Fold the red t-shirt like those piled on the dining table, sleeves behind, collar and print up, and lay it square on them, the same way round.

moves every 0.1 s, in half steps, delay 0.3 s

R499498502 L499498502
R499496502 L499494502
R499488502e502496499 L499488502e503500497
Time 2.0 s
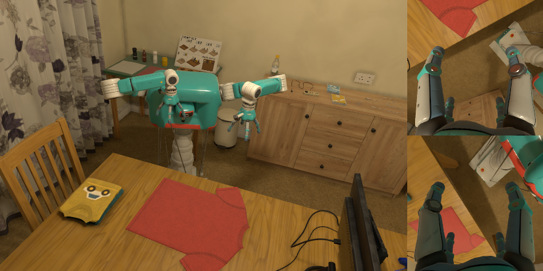C534 R468692579500600500600500503126t500427623i572500623m500572623r428500623e399652564 L562685538500600500400500499126t500573623i573500623m500427623r427500623e606644595

R501478502e502490499 L499478502e504496495
R501472502e502482501 L501472502e503488497
R499466502e501474502 L499464502e501480496
R499458502e501466502 L499456502e501474496
R499450502e501460502 L499450502e501468496
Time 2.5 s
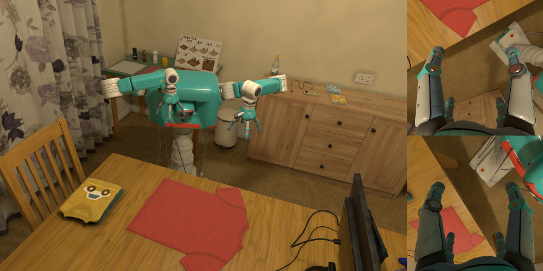C534 R468690579500600500600500503126t500427623i572500623m500572623r428500623e399651564 L562683538500600500400500499126t500573623i573500623m500427623r427500623e606643594

R499444504e501458504 L501444502e499464498
R499446502e501458504 L499446502e499464498
R499452502e501460502 L499452502e499464498
R501454502e501460502 L499454502e501464498
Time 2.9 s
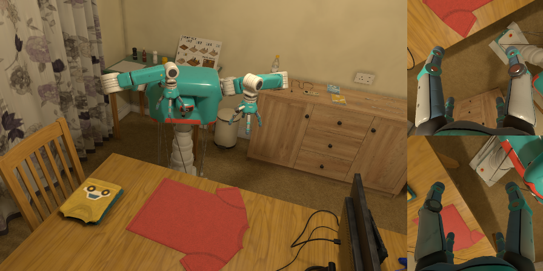C534 R468682579500600500600500502126t500427623i572500623m500572623r428500623e399644564 L562674539500600500400500499126t500573623i573500623m500427623r427500623e606638593

R501456502e501460502 L499456502e500462500
R499456502e499460502 L499456502e500464500
R499454502e499460502 L499454502e500464500
R499456502e499462502 L499456502e501464498
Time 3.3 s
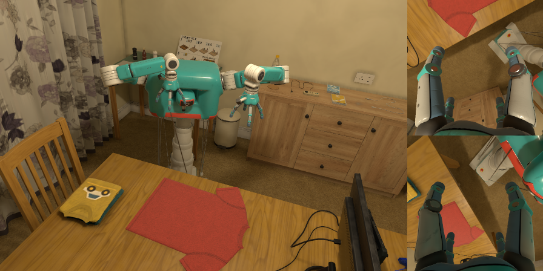C534 R468671580500600500600500502126t500427623i572500623m500572623r428500623e400635565 L562663539500600500400500499126t500573623i573500623m500427623r427500623e606630593

R499456502e499460502 L499454502e501462498
R499454502e499458502 L499452502e501460498
R499452502e501458502 L499452502e501460498
R500452500e502458501 L501452502e499460498
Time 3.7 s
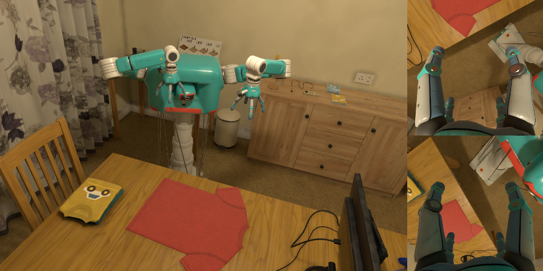C534 R468662580500600500600500502126t500427623i572500623m500572623r428500623e400626565 L562654539500600500400500499126t500573623i573500623m500427623r427500623e605622593

R500452500e502458501 L501452502e499460498
R499454502e500458500 L499454502e501462498
R499452502e502458501 L499452502e499460498
R501454502e502460501 L499454502e499462498
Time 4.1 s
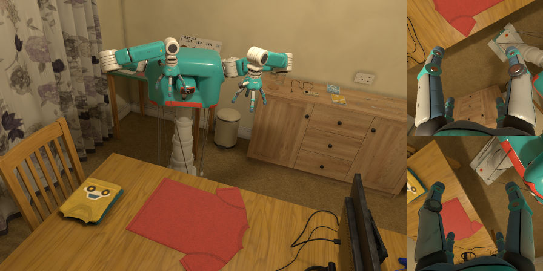C534 R468652579500600500600500503126t500427623i572500623m500572623r428500623e400617566 L562645539500600500400500499126t500573623i573500623m500427623r427500623e605613592

R501456502e502460501 L499454502e499464498
R499460502e500462500 L499460502e501466498
R499456502e500462500 L499456502e501464498
R499456502e500462500 L499456502e499464498
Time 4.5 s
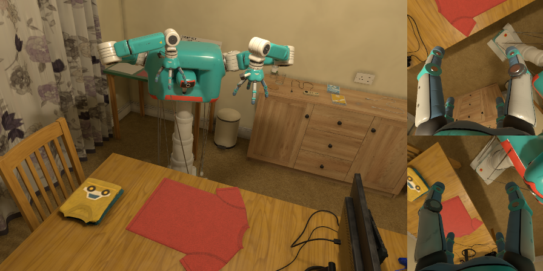C534 R468643579500600500600500503126t500427623i572500623m500572623r428500623e400608566 L562635539500600500400500499126t500573623i573500623m500427623r427500623e605605592

R499458502e502464501 L499458502e499466498
R499460502e501466498 L499462502e501470498
R501458502e502464499 L499458502e501466496
R501456502e502460499 L501454502e501464496
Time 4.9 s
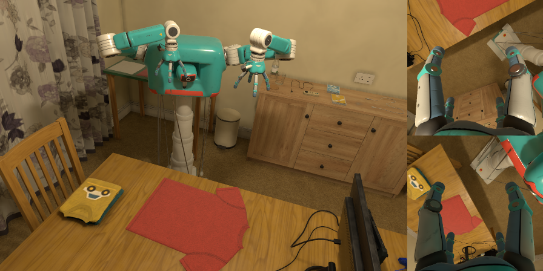C534 R468634579500600500600500502126t500427623i572500623m500572623r428500623e400599566 L562626538500600500400500499126t500573623i573500623m500427623r427500623e605597591

R499454504e501460498 L501454502e501464496
R499458504e501462498 L499458502e501464496
R499466502e501466498 L499466502e502468499
R500474500e501476498 L499474502e501478498
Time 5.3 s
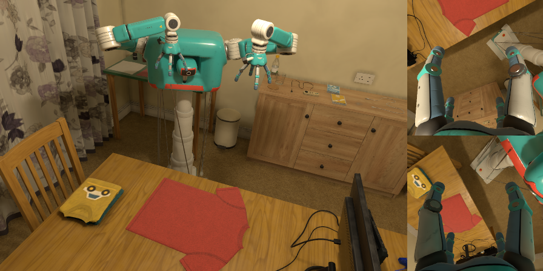C534 R468625579500600500600500502126t500427623i572500623m500572623r428500623e400591566 L562618538500600500400500499126t500573623i573500623m500427623r427500623e605590591

R499482502e501488498 L499482502e501490496
Le499500496
hold
hold
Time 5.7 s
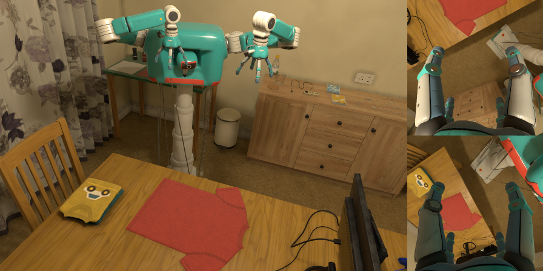C534 R468618579500600500600500502126t500427623i572500623m500572623r428500623e400584565 L562611538500600500400500499126t500573623i573500623m500427623r427500623e605583590

hold
hold
E499501
E485516
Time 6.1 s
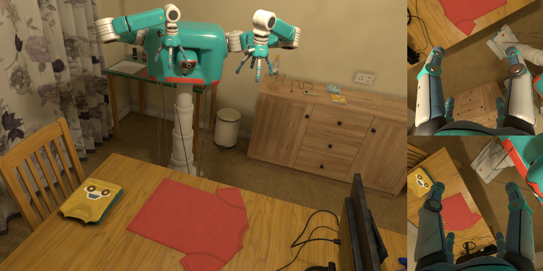C534 R468617579500600500600500502126t500427623i572500623m500572623r428500623e400584565 L561610538500600500400500499126t500573623i573500623m500427623r427500623e605583590

E461542
L501496502 E437567
E428577
E441563
hold
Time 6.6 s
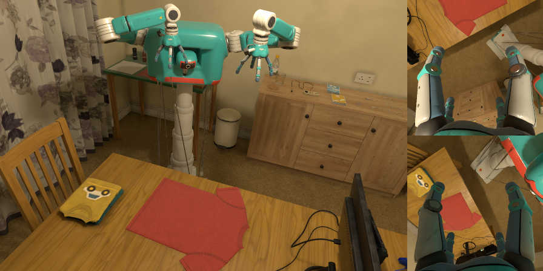C534 R468617579500600500600500502126t500427623i572500623m500572623r428500623e400584565 L561610538500600500400500499126t500573623i573500623m500427623r427500623e605583590

hold
hold
hold
hold
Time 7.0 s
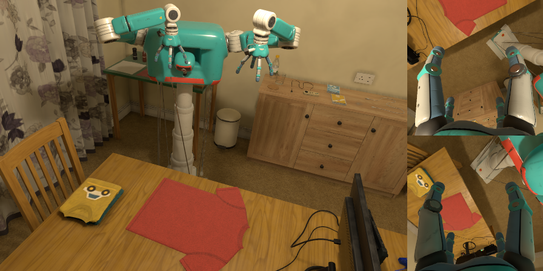C534 R468617579500600500600500502126t500427623i572500623m500572623r428500623e400584565 L562610538500600500400500499126t500573623i573500623m500427623r427500623e605583590

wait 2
B500500502
B500500509
B500500520
B500500532
R502496504 L502496506 B500501541
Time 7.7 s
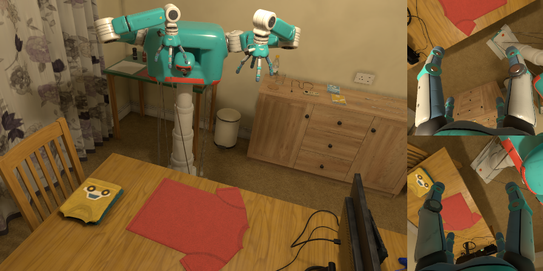C534 R468617579500600500600500502126t500427623i572500623m500572623r428500623e400584565 L562610538500600500400500498126t500573623i573500623m500427623r427500623e605583590

B500503548
R502498500 B500504556
B500506564
L502498502 B500507570
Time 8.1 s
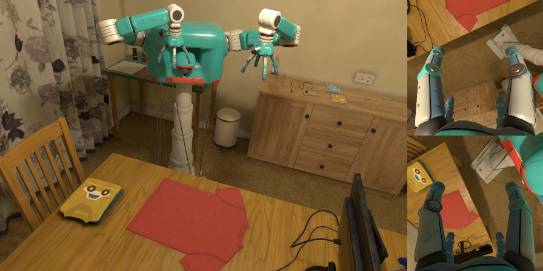C534 R473617579500600500599500511126t500427623i572500623m500572623r428500623e406584559 L569610545500600500400500490126t500573623i573500623m500427623r427500623e609583600

B500510573
L500498502 B501512576
R500498500 B502515579
B502517578
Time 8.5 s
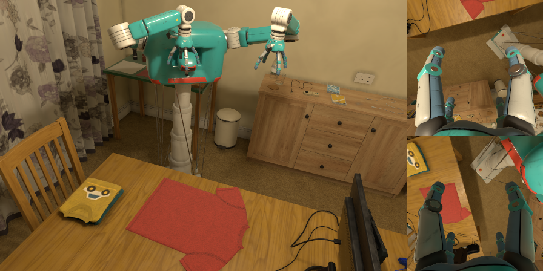C534 R484617577500600500596500529126t500427623i572500623m500572623r428500623e423584546 L585610563500600500404500472126t500573623i573500623m500427623r427500623e614583624

B502520575
L499496502 B502522571
L499496502 B502525565
B501528560
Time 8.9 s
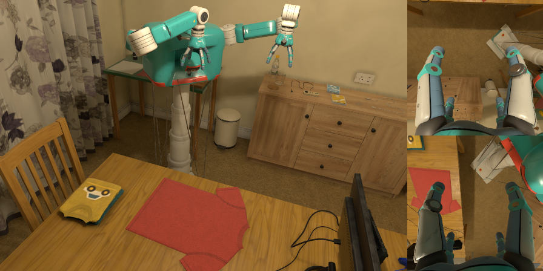C534 R500617579500600500586500551126t500427623i572500623m500572623r428500623e447584534 L601610589500600500413500450126t500573623i573500623m500427623r427500623e615583655

L501498498 B500530557
B500532550
B500534542
B499536532
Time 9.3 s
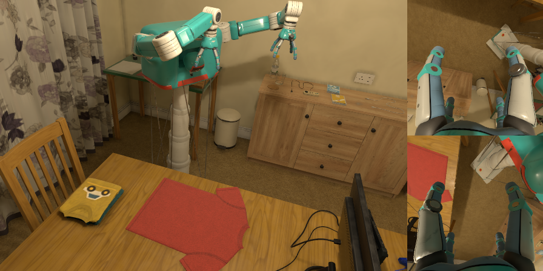C534 R513617582500600500573500568126t500427623i572500623m500572623r428500623e472584527 L610610615500600500426500432126t500573623i573500623m500427623r427500623e609583682

B499538521
B498539518
L497496503 B498540505
B502541498
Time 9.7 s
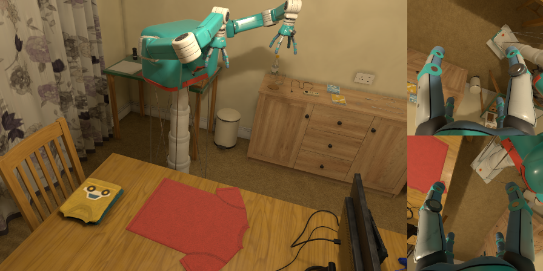C534 R522617586500600500563500578126t500427623i572500623m500572623r428500623e489584525 L614610632500600500437500423126t500573623i573500623m500427623r427500623e603583698

B513541498
B528541487
L511502491 B540540482
B549538480
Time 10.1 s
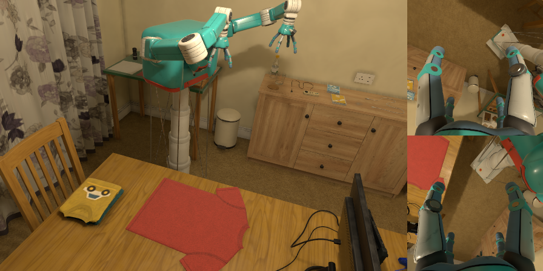C534 R525617587501600500558500581126t500427623i572500623m500572623r428500623e497584525 L614610637500600500441500419126t500573623i573500623m500427623r427500623e600583703

B554537479
B557536478
R492496506 B555535477
B549535477
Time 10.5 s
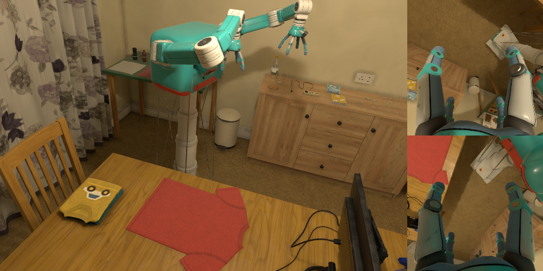C534 R541617578500600500557500582126t500427623i572500623m500572623r428500623e513584515 L630610629500600500442500418126t500573623i573500623m500427623r427500623e613583695

B539534477
B527534477
B512534476
B502534473
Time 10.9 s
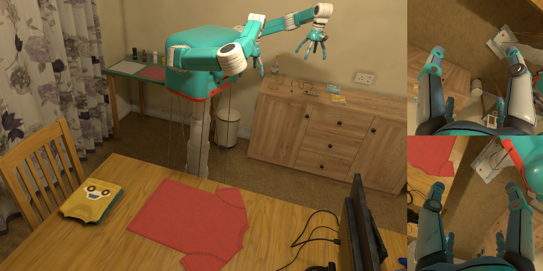C534 R561617564500600500557500582126t500427623i572500623m500572623r428500623e533584501 L649610616499600500443500418126t500573623i573500623m500427623r427500623e633583681

B499533476
B500531483
B501531473
R503498500 B502531459
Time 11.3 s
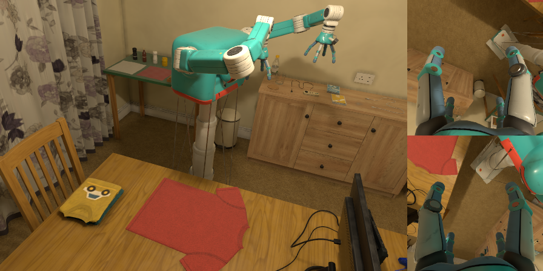C534 R565617559500600500560500580126t500427623i572500623m500572623r428500623e535584497 L655610607499600500439500421126t500573623i573500623m500427623r427500623e642583673

B504530450
L492494500 B505528443
R499498501 B506526430
L500500497501502499500 B507525423
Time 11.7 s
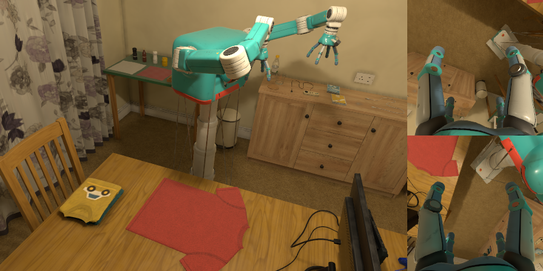C534 R565617556500600500563500577126t500427623i572500623m500572623r428500623e532584495 L658610600499600500436500423126t500573623i573500623m500427623r427500623e646583667

B509523417
R498498499 L500498497 B511521409
B512518403
B512516399
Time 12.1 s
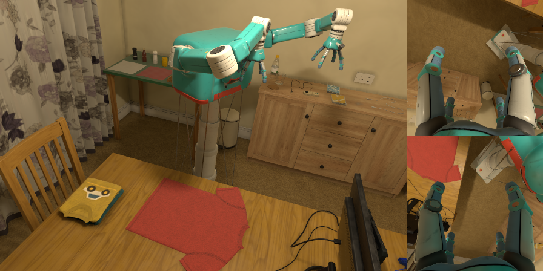C534 R560617550500600500572500569126t500427623i572500623m500572623r428500623e520584493 L657610582500600500427500432126t500573623i573500623m500427623r427500623e655583649

R498498499 B513513397
L496498498 B515509398
B516506399
B517503397
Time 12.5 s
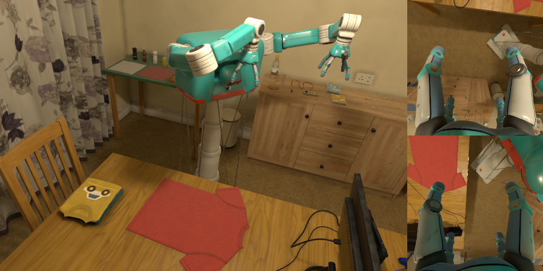C534 R552617541500600500585500553126t500427623i572500623m500572623r428500623e501584494 L653610552500600500414501449126t500573623i573500623m500427623r427500623e665583618

R498498499 B518500399
B519497403
B519494408
R500498500 B519491415
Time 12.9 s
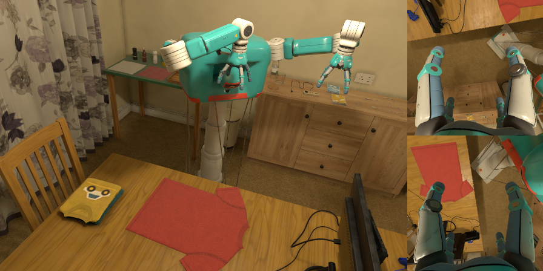C534 R538617532500600500596500529126t500427623i572500623m500572623r428500623e477584500 L640610518500600500404501472126t500573623i573500623m500427623r427500623e668583578

B519488424
B519485436
B518483447
L502498502 B516481451
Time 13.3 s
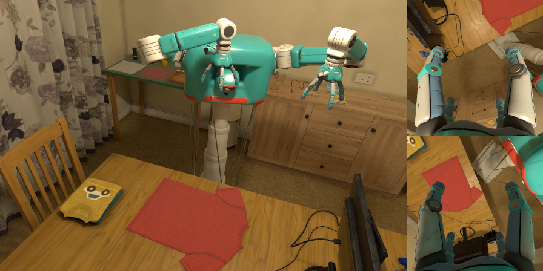C534 R522617527500600500600500500126t500427623i572500623m500572623r428500623e454584514 L614610483501600500400501501126t500573623i573500623m500427623r427500623e659583533

L502498501 B513478455
B511476460
B510474466
B508472471
